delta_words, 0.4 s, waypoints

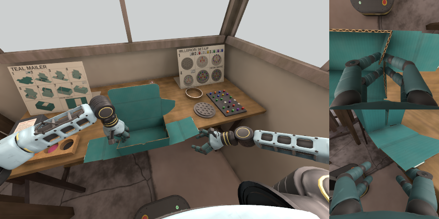R 168 546 281, -74 63 22, 25 -5 97, 55, tips 18 -35 131, 19 36 131, -19 36 131, -19 -35 131. L -219 495 274, 0 100 0, -97 0 -24, 0, tips 18 0 126, 19 -13 128, -19 -5 126, -19 7 128. Base. Camera 1352, 0 72 69, 100 0 0

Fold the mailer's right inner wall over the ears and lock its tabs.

R left 6 up 38 away 7 tipaway 17 ccw 17 tipleft 1 open 1t500500500r500500500 L left 2 down 10 away 1 tipaway 0t501487493i500527485m500522486r500472481 B500500500
